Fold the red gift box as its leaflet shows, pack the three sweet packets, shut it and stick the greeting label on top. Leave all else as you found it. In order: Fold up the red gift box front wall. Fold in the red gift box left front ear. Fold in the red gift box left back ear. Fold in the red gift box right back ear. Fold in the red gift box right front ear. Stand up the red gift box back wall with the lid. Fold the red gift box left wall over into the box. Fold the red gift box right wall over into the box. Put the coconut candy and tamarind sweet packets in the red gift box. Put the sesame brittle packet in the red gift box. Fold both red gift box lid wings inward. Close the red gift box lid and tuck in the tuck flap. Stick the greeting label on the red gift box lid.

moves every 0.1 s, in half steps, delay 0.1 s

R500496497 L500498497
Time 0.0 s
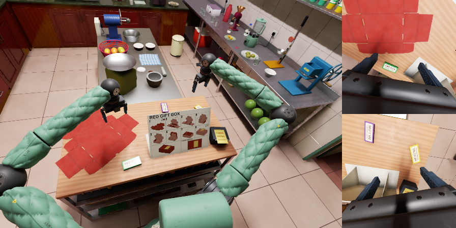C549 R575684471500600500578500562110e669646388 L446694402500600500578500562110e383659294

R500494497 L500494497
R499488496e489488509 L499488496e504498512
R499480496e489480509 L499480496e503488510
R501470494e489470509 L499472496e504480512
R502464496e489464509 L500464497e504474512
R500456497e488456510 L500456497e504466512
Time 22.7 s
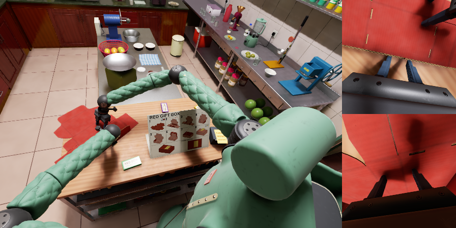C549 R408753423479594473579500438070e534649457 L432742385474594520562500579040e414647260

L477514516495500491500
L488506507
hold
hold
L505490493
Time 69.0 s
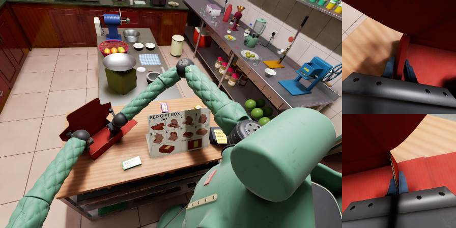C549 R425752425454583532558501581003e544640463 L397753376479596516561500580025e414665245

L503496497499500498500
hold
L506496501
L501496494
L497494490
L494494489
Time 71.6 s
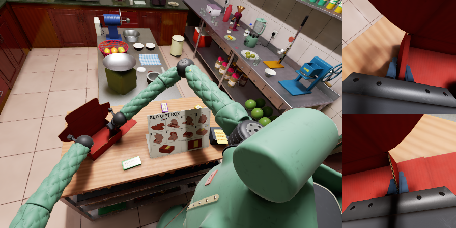C549 R425751425454583530557501582004e543640462 L394752376464589527560500580014e414666240

hold
hold
R499494514508506504522 L497528500509502511487
L500518503
R499492511 L500518503
R503490503505506503500 L498518501
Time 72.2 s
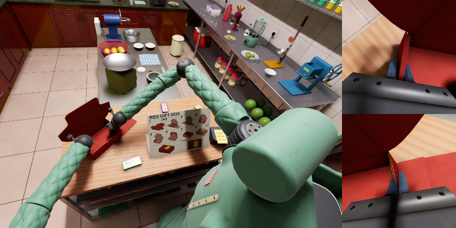C549 R424751426454583531557501582012e544640463 L394752376465590527560500580011e414666240

R503480495
R505470491500502500500
R507458487497502497500e493478498
R511446486495504494500e499468498
R518432488484512487500e507462502
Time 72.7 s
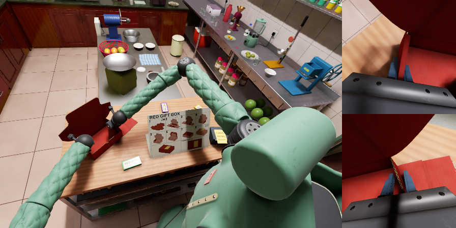C549 R425746426455583533560500580026e545637463 L394752377464589527560500580009e414666240

R528428493473522483500e515462506 Le505520503
R538440505469536484500e526474510
R544460519469546487500e530494512
R548482531471554490500e533504512
R549494535474558493500e536512512
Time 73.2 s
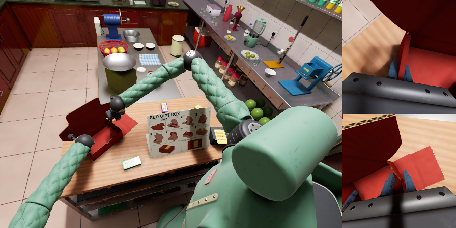C549 R434730427473594522578508561026e553628466 L394752376465589527561500579009e414665240

R547500536475560495500e536518512
R546504535477560493500e529520510
R546514537482560494500e525522508
R544524542488560494500e521524506
R541536541492560493500e507524502
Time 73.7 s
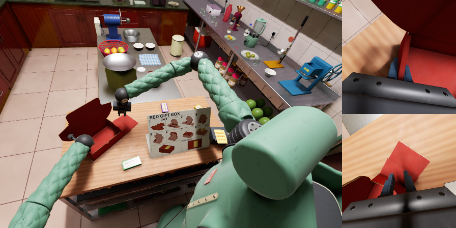C549 R447732439490599511599510502026e566632471 L394752376465590527561500579009e414665240

R541542544497564493497
R538548544499564493500
R537550542499562493500
R532546536499554493500e490524498
R527540527499546493500e483520495
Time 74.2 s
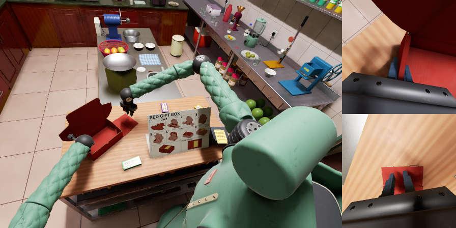C549 R456744450501600510587504451023e569637471 L394752376465589527561500579009e414666240

R514534514500528497500
R507536505
R503528500
R502516499
R500506497
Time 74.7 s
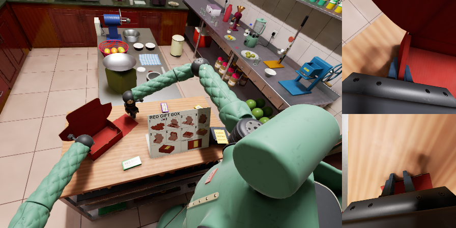C549 R460754455506599508574501432023e568641471 L394752376465590527561500579009e414665240

hold
hold
hold
R505502491
R510498484
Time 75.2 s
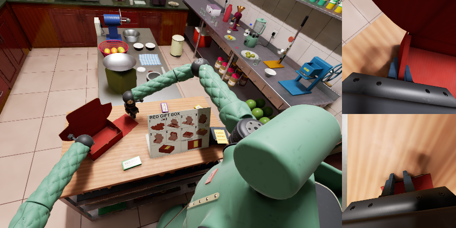C549 R460754455506599508574501432023e568642471 L394752377465589527561500579009e414665240

R504496476
R495498475
R490496482
R493496488499500498500
R495494491496502495500
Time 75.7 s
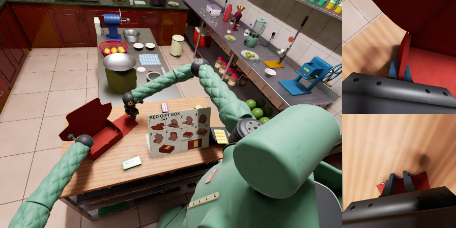C549 R461754451506599509574501433022e567642471 L394752376465590527561500579009e414665240

R497492493491502492500
R497490493486502489500
R497488493483502485500
R497490493483498485500
R495492491486496489500e460508489
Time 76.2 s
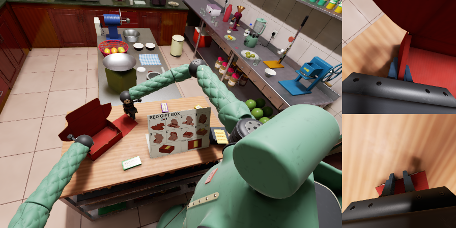C549 R460753451516599501572489432023e564643470 L394752376465590527561500580009e414665240

R495494491492490493500
R494492492496484498500
R495494494495480504500
R496494498495478509500
R495496497496484521500
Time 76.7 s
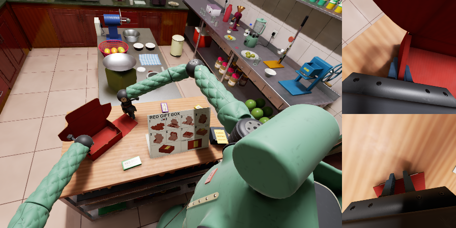C549 R460753451522597497578480441023e561643469 L394752376464589527561500579009e414665240

R495496494497492531500
R495492491495500535500
R492490491492506535500
R492490491489506527500
R494490489485506517500e520512502
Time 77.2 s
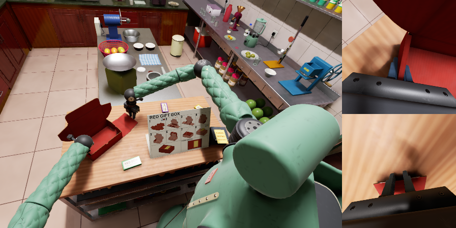C549 R459752450498600493584498446022e575644472 L394752376464589527561500579009e414665240

R493488485475508520500e525514503
R490480482466508525500
R481468474471506524500
R473462463478502518500
R462470451491500508500
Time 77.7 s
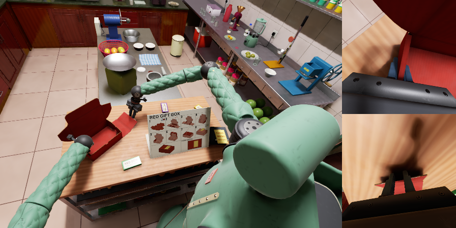C549 R458748448479594472580500439023e586647474 L393752376464589527560500580009e414665240

R460488448502500499500
R468512457506498495500
R479536471506498495500
R487554474503498495500e448518490
R489544483502500496500
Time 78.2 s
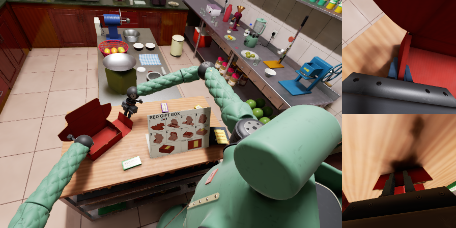C549 R450747438478593472580501440023e579648473 L394752376465589527561500579009e414665240

R491510489
R493494485
R492474484500498503500
R490460482498498504500
R488450479495498504500
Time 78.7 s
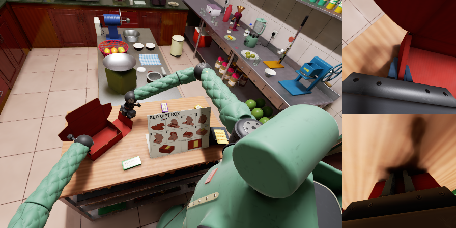C549 R448751436479594473580500439023e574649472 L394752376465590527561500579009e414665240

R489448480495496504500
R491456486498494504500
R496464495500494503500
R502476499
hold
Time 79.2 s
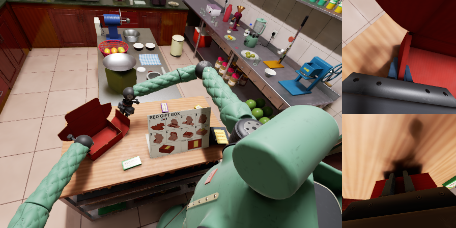C549 R446741433478593471581501442023e576646473 L394752376465590527561500579009e414665240

hold
hold
R499496496501492504500
R501494494502484506507e490504498
R504490492506472511500
